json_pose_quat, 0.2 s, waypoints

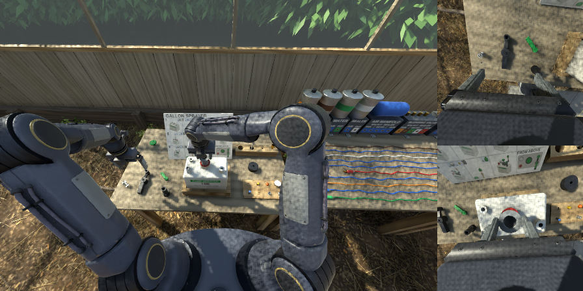R 467 69 242, 21 -2 -98, -4 -100 1, 50. L 439 417 195, 0 0 -100, 0 -100 0, 110. Base. Head 0 49. Camera 51 2 798, 66 0 -75, 0 -100 0
{"right": {"position": [0.467, 0.069, 0.242], "rotation": [0.008, 0.994, -0.018, 0.104], "gripper": 0.050}, "left": {"position": [0.439, 0.417, 0.195], "rotation": [0.001, 1.000, 0.000, -0.001], "gripper": 0.110}, "base": [0.000, 0.000, 0.000], "head": [0.000, 0.851]}

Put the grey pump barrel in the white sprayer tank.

{"right": {"position": [0.467, 0.069, 0.215], "rotation": [0.007, 0.994, -0.018, 0.104], "gripper": 0.045}}
